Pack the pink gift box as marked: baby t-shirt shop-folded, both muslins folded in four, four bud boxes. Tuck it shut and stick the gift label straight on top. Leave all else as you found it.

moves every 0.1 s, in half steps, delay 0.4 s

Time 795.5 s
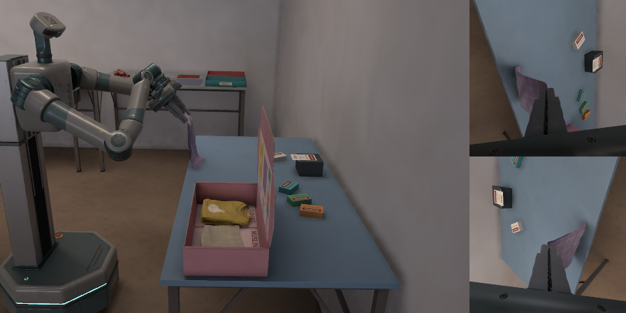C520 R451634719566573518426567500002e391640646 L450634748566573482574433500002e389622834

R498444499e499446502 L498444499e500448497
R498444499e500446500 L497444500e500446500
R498448499e500448500 L497448500e500450500
R497450500e500450500 L497448500e500452500
R497448500e500450500 L498448499e500452497
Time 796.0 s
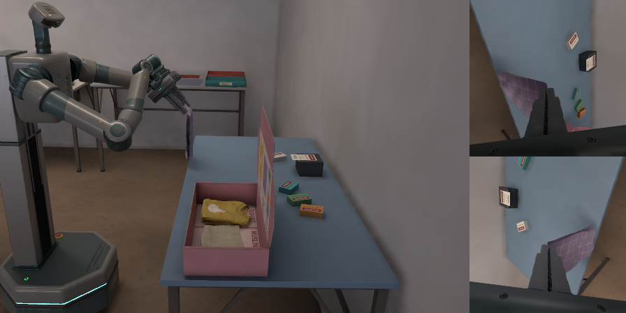C520 R451624719566573518426567500002e391630646 L451624748566573482574433500002e389612834

R497446500e499448502 L498446499e500450497
R497444498e499446502 L497444498e500446497
R497444498e500446500 L496442499e500446500
R497448498e500448500 L496446499e500450500
R497454500e498454499 L497454500e497456500
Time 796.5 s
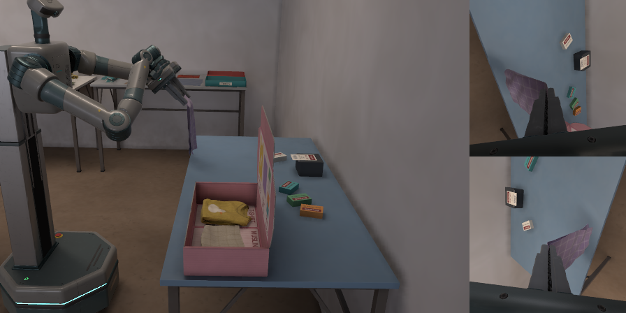C520 R451613719566573518426567500002e391619645 L451613748566573482574433500002e388601834

R497466500e496464499 L497466500e497464500
R497478500e496478499 L497480500
hold
hold
R498496499 L498496499
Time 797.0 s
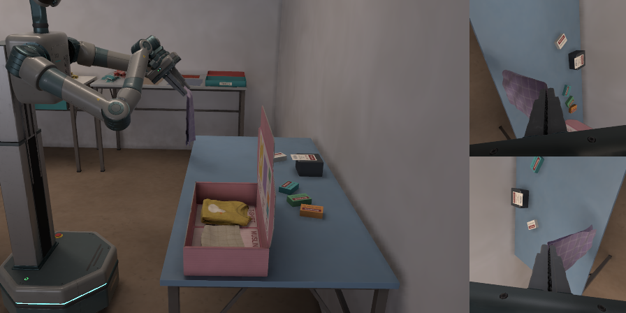C520 R451602719566573518426567500002e391608645 L450602748566573482574433500002e388590834

hold
hold
hold
hold
hold
